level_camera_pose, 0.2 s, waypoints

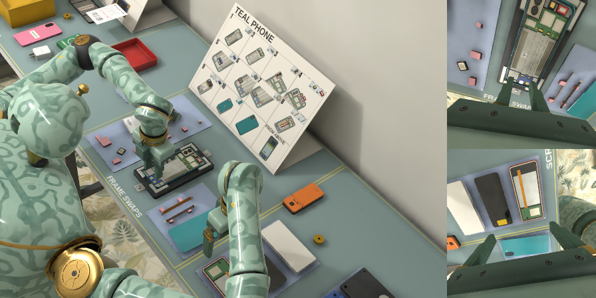R 118 1044 682, 0 100 0, -79 0 -61, 110. L -72 1099 917, 0 100 -1, 70 -1 -71, 32. Base. Camera 1145, 7 74 67, 99 -10 0
R530761421500600500421500439110 L482775479500600499570499429032 B500500500

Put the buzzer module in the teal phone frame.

R529761421 L480774482500600499581499441032
